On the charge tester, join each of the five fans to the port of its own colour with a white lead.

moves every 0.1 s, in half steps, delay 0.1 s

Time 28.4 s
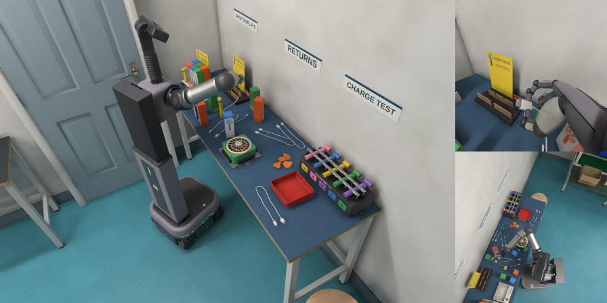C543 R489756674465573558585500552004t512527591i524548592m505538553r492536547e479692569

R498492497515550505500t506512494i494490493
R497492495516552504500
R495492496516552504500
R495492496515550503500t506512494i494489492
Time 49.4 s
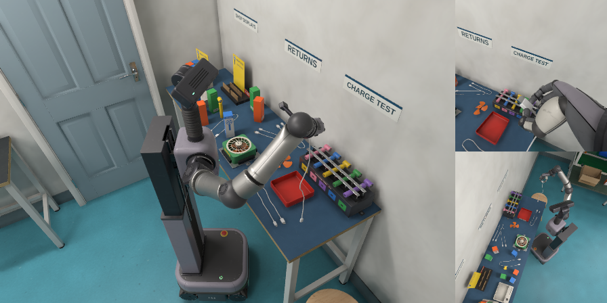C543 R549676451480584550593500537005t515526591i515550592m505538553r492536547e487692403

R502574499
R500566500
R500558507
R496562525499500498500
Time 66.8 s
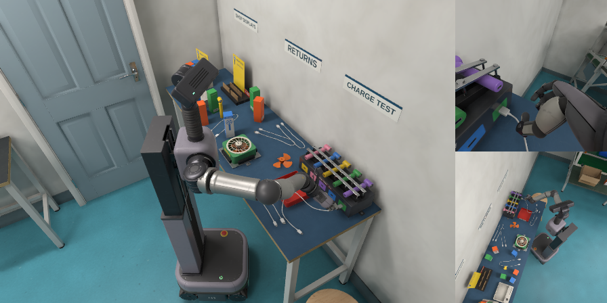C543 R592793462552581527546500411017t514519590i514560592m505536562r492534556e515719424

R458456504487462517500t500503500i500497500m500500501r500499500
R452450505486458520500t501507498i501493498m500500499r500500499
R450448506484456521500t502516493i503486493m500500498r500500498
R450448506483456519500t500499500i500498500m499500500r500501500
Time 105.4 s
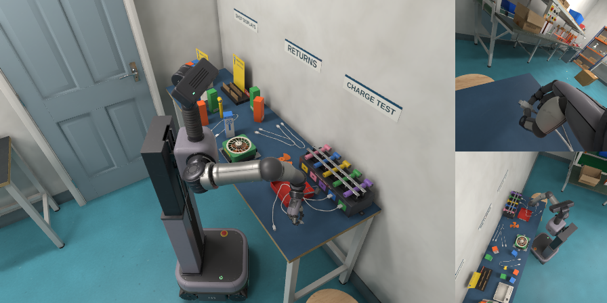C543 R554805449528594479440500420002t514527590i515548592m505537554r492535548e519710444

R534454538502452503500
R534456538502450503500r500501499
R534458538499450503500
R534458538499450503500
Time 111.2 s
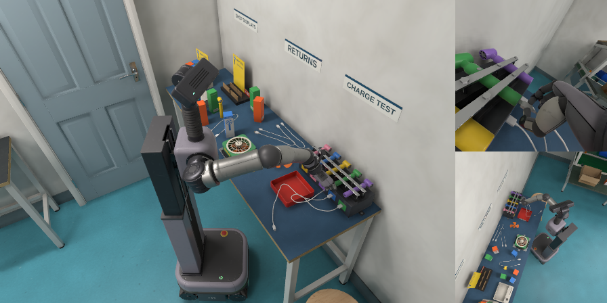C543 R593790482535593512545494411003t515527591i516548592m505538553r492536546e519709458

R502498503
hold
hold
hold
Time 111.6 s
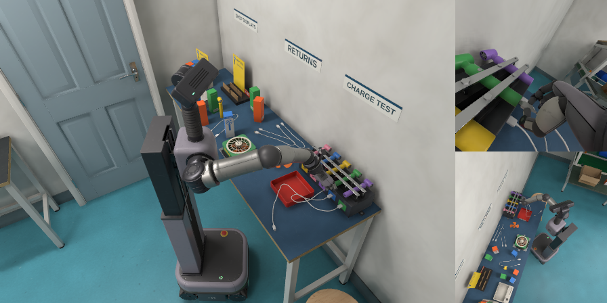C543 R594789482536593512545494411003t515527591i516548592m505538553r492536546e519709458

hold
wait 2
R501498502500502500500t502518490i504482486m500500501r500500501
R501498502500504500500t504526481i506476477
R502500503500506500500t505528480i507475476
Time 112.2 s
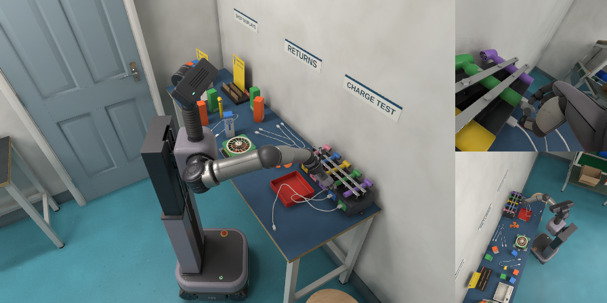C543 R594789482536593512544494411003t514527591i516548592m505538553r492536547e519709458

R506500506500508500500t505528479i507474475
R507500508500510500500m500500499
R508500509500510500500
R508500509500508500500
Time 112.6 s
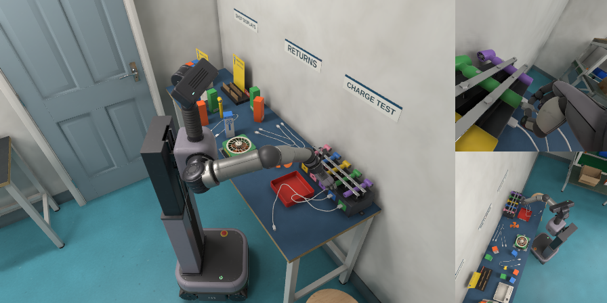C543 R594789483536593510540494409002t512528591i515549592m505538553r492536547e519711459

hold
hold
hold
hold
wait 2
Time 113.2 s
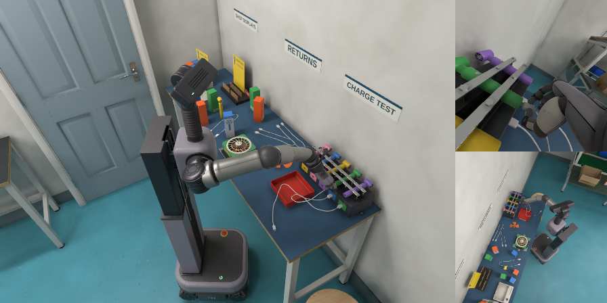C543 R594789483536593509537494407002t511529590i515549593m505538553r492536547e519712461

R500500504501506502500t508523484i507475478r500500499
R498500504504512502500t507520488i505477482
Rt507516491i505481486m500501499
Rt506512494i503484489
Rt506511495i503486491
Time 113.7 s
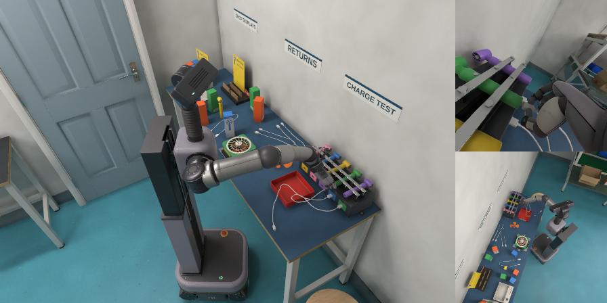C543 R594789483536593509534496406002t512529590i515549593m505538552r492536546e519712461

Rt505510496i503487492
Rt504509496i502488493m500499501
Ri502490494
Rt503509497
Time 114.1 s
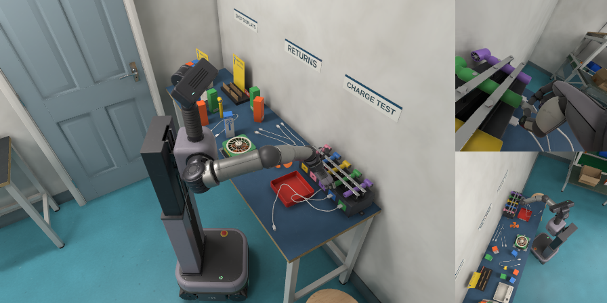C543 R594789483536593509533496406003t514527591i515548592m505538552r492536546e519712461

Rt503508497
Ri502491494
Ri502491495
Rt502508497
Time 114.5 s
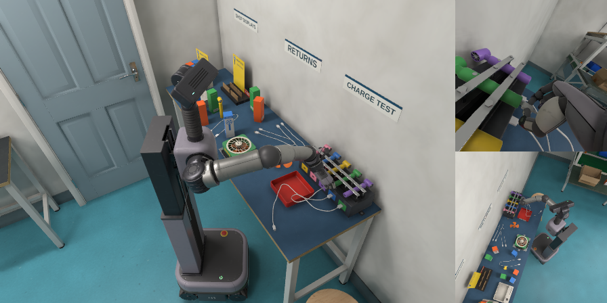C543 R594789483536593509533496406003t515527591i515547592m505537553r492536546e519712461

hold
R503500501500498500500t503515493i503485490m500500501r500500502
R502500499500492500500t504524485i505478482m500500502
R502500499500490500500t505529479i506475475m500500501r500500501
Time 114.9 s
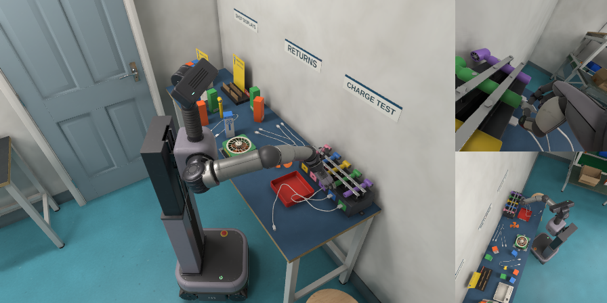C543 R594789483536593509533496406003t515527591i516547592m505537553r492536547e519712461

hold
R503500498t505529478m500500499
R505500501500500500500r500500499
R509500504500502500500i507474475
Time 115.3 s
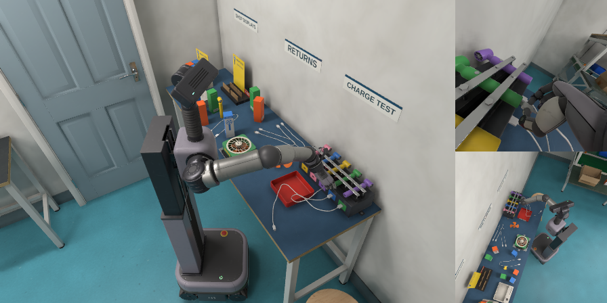C543 R594789483536593511537496407003t515527591i516548592m505537554r492536548e519711460

R510502506500504500500
R511502507500504500500
hold
R510502506
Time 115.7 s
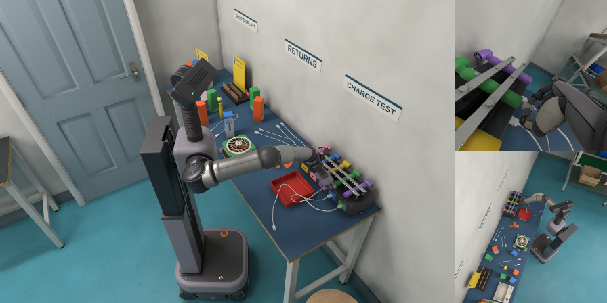C543 R594789483536593510535497407002t514528591i515548592m505537553r492536547e519712461

hold
hold
hold
hold
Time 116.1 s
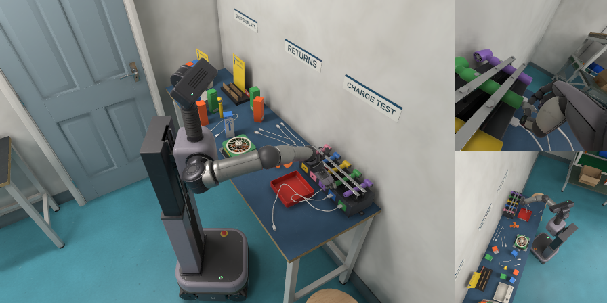C543 R594789483536593510535497406002t514528591i515549592m505537553r492536547e519713461

hold
R510502506503498501500
R513502506504498502500
R514502508497498499500
R515502510488500495500
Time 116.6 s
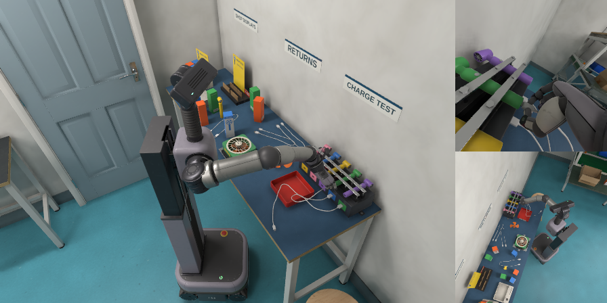C543 R595789483535593511535498406002t513528591i515549592m505537553r492536547e519713460

R514502512496500498500
R517502513508500502500
R516504511505500501500
R513502511495498499500t508526481i508472473
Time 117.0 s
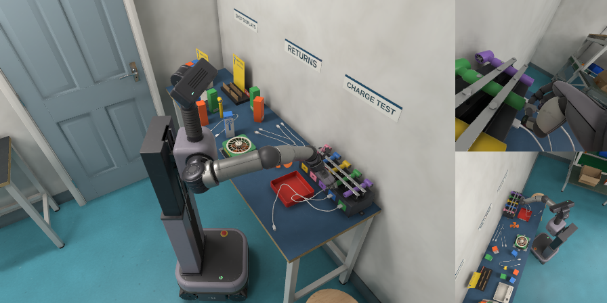C543 R596789484536593510535497406001t512530590i515550593m505537553r492536547e520714462

R511502510495500499500
R511502510504500502500
hold
R510500508508498502500
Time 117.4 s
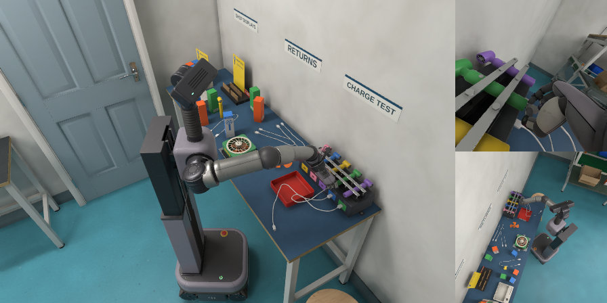C543 R596789484536593510535496406001t512530590i515550593m505537553r492536547e520715463

hold
hold
hold
R506500506497498499500t507521487i506476481
R504500502495496499500t503508496i502490495
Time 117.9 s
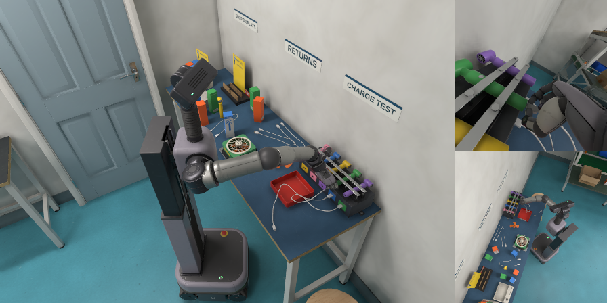C543 R596789484535593512535499406001t512530590i515550593m505537553r492536547e520715461

R503500501495494499500t500499500i500501500
R500500500497494499500t500498500i500502500
R499500498t500496500i499504500
R495500496499496498500t500495500i499505500
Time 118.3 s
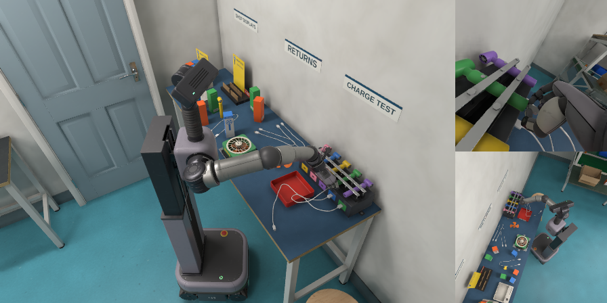C543 R597789484535593511538497407004t512528590i515551593m505537553r492536547e520714461

R489500493506494490500t501495500i499505499m500499504r500499504
R481502491511492480500t502497500i500503499m500500505r500498505
R475502489516492472500i500501499m500500506r500498506
R471506489518492468500m500500505r500499505
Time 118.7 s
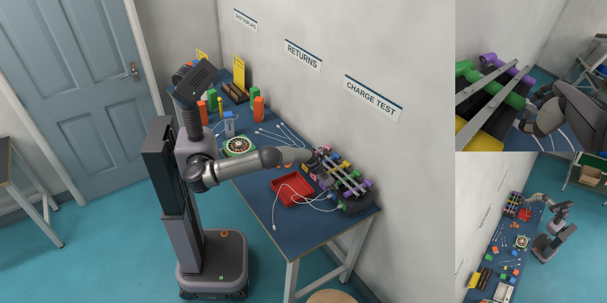C543 R595790483541590515541497409010t513523590i514556592m505537557r492534551e519711459

R471506489520492470500t501500501i500499500m500500504e491464480
R473506490519492473500m500500503r500500502
R482504492514494480500
R489502497m500500501r500500501
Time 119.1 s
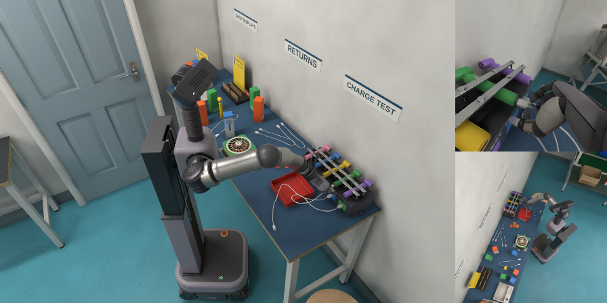C543 R592790482554580526544499410010t514523591i514556592m505537562r492534555e518705455

hold
hold
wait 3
Rt501505500i501494500
hold
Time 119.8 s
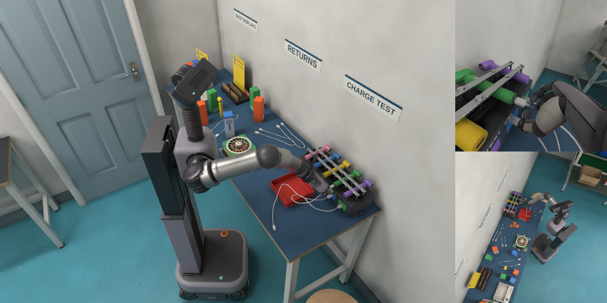C543 R591791482556578528545500411010t514523591i514555592m505537562r492534556e518705454

hold
Ri500496499
hold
Rt500498500i500499500
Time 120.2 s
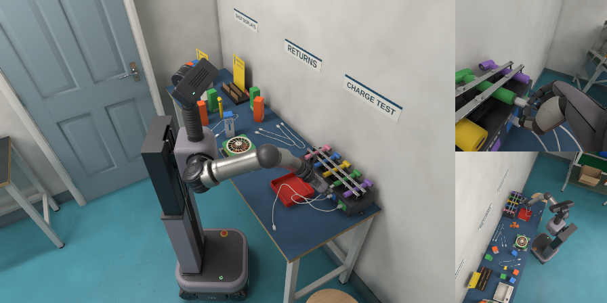C543 R591791482556578528545500411002t515528591i515549592m505537562r492534556e518705454

Rt500505496i501493496m500500499r500500499
Rt500502499i500499500m500500501r499500500
Rt500506497i501494497m500500499r500500499
Rt501512494i502489494m500500498r500500498
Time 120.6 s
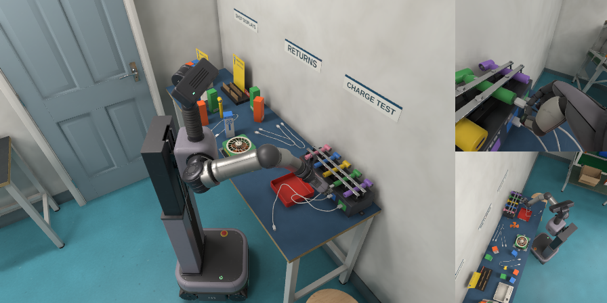C543 R591791482556578528545500411000t515531589i516546590m505536562r491534555e518705454

Rt502517490i503485489
Rt502513493i503487492m500500497r500500498
Rt501510495i502490494m500500497r500500498
R499496503t501505498i501494498r500500498
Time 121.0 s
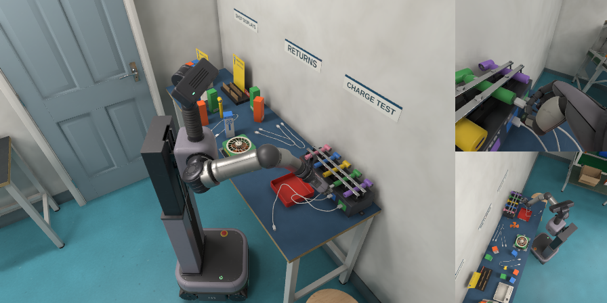C543 R591791481556578528545500411000t515532590i516545591m505537559r492534553e518705454

R503496505t500503499i500496499m500500497r500500498
R505496509t500502499i500497499r500500498
R509498511t500502499i500498499m500500498r500500498
R512498512r500501499
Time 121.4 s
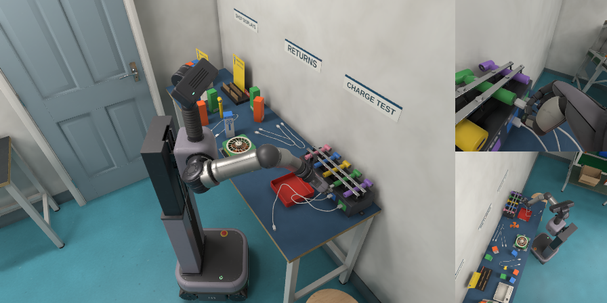C543 R591790482556578528545500411000t514532590i516544592m505537556r492534551e518705454

R514498512i500498499m500500501r500501500
R518498515t500501500m500500503r500500502
R520498518i500498500
R522498522m500500503r500500502
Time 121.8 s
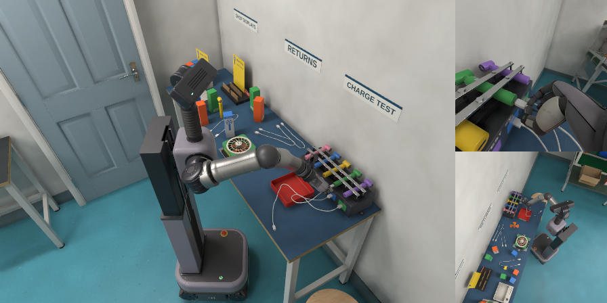C543 R592790482556578528544500410000t514532590i516545591m505537557r492534551e518705455

R521500520r500500502
Rm500500502
R515500517i500498501
R510500513r500500501
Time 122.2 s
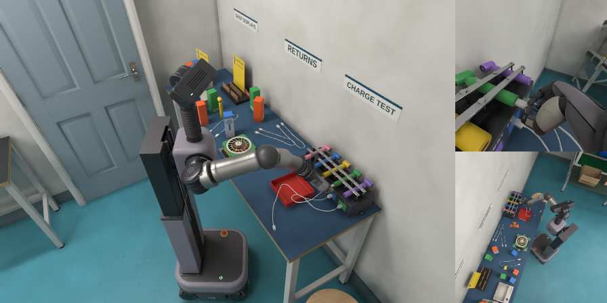C543 R592790482556578528544500410000t514532590i516545591m506536559r492534553e518706456

R508500509m500500501
hold
hold
hold
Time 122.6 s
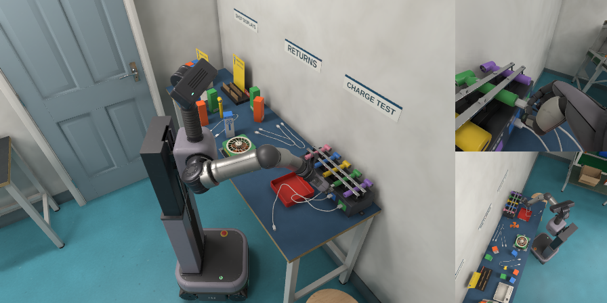C543 R592790482556578528545500410000t514532590i516546591m506536560r492534554e518705455

R509500511500498500500
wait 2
R505502509t501500500
R501502506t501497501i500502501m500500501r500500501
R498502504t500492502i499508501
R497502502t500489501i499512500m500500502r500500502
R496502500t500489501i498512500
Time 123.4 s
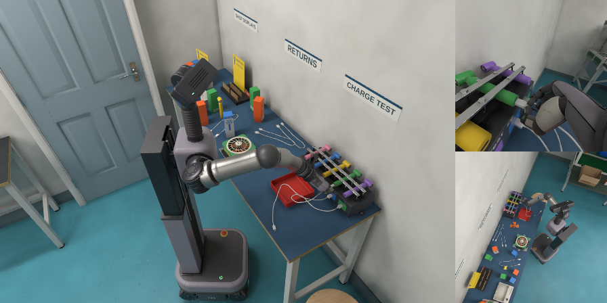C543 R592790482556577529545500411000t514530590i516547591m506536561r492534554e518705455

R495496496t500494499i499510500
R491478496t500498499i500503500
R485458495498500501500
R475436489498500504500i500498500
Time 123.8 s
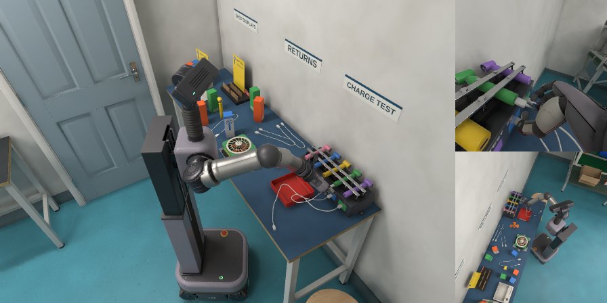C543 R592790482556578529545500411015t514521590i514559591m506536562r492534556e518704454

R464426482497500506500
R459428478497500506500
R461440481497500506500
R472462488
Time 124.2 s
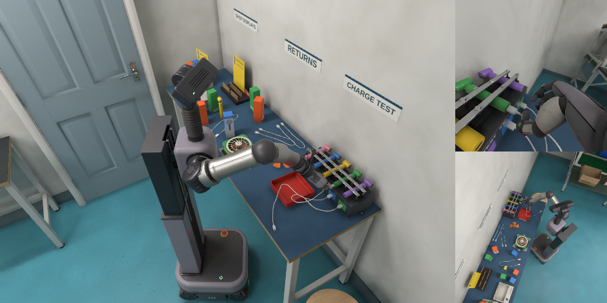C543 R587780479554579527545500411014t514521590i514558591m506536562r492534556e514695451

R485480495498500504500
hold
hold
hold
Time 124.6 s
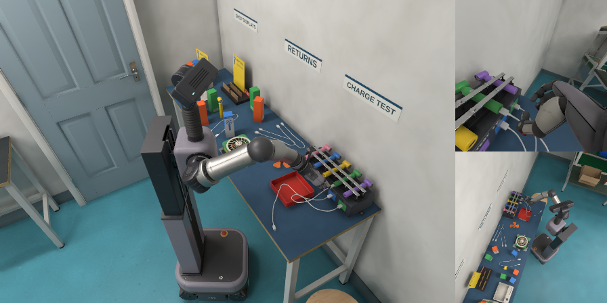C543 R584775478553581527545500411014t514521590i514558591m506536562r492534556e511690448

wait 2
Rt500500501i500501502
Rt500495508i499508509m499501510r500499504
Rt500484513i501519513m498511528r500499520
Rt501475512i502525511m498537540r498521542
Rt499474506i504521505m499549533r497551542
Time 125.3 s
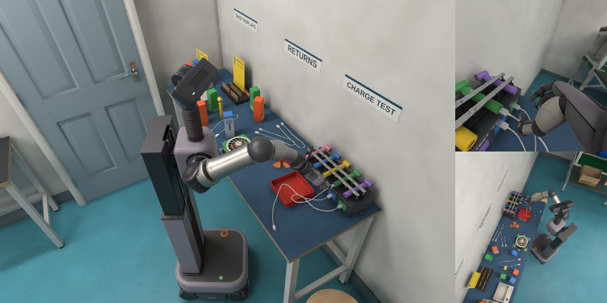C543 R584775478552581526545500411023t514516597i513566600m505537573r492532561e511690448

Rt498482501m500539516r497553527
Ri502506499m500522502r500534508
Rm500511499r501516498
Rr501508498
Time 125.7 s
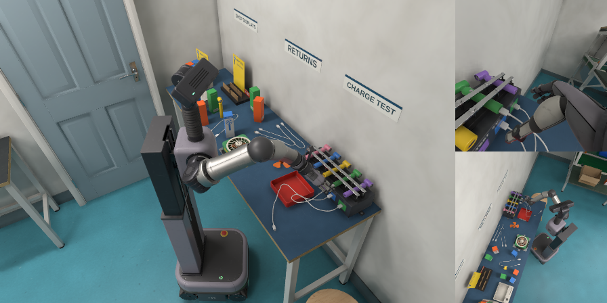C543 R584775478552581526545500411081t513490603i517587605m504583606r489582604e511690448

hold
R488504507498498504500t500508501i500492501m500489500r500493499
R470514515494494510500t500512501i500488501m500487500r500488500
R446526530489488520500t500508501i500488501m500488500r500488500
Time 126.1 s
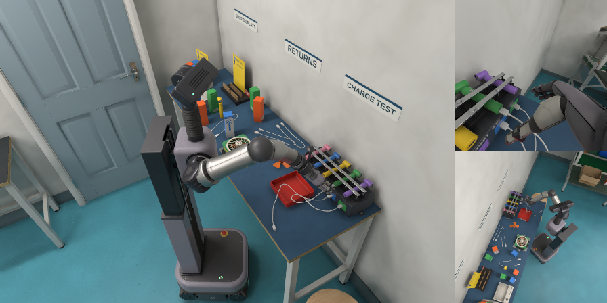C543 R584775478552581526545500411081t513491604i517587605m503588605r490588602e511690449

R425538542484482528500t500505500i500496500r500495500
R408546549479480535500t500506500i500498500r500498500
R401552553477478536500t501520500i500491500m500495500r500499500
R398552555476478537500t500506500i500498500m500498500
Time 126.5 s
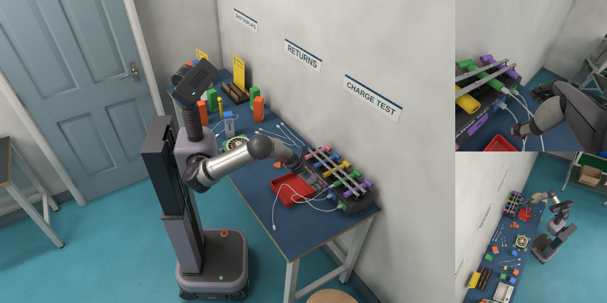C543 R574781483539589524552500415063t513501604i517577606m503576605r490577602e511689452

R400554554473478537500t500498500i500501500m500501500
R401552556472478535500m500502500
R400554554472476535500
R405550551474478531500
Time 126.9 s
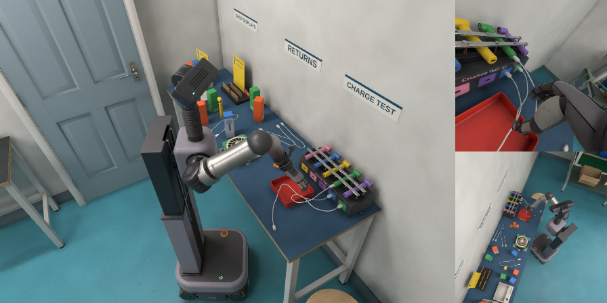C543 R557789491518597514562499422057t513506605i517575606m503575605r490576602e512691459

R419542543477482528500
R442530532483488519500e508530530
Re507522512
hold
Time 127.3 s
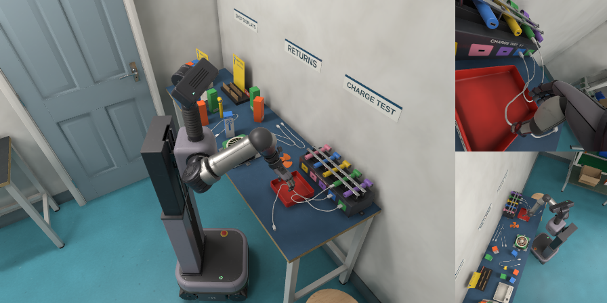C543 R543797498502600502570500429059t513504605i517576606m503575605r490576602e513696467

hold
R498498501
hold
hold
hold
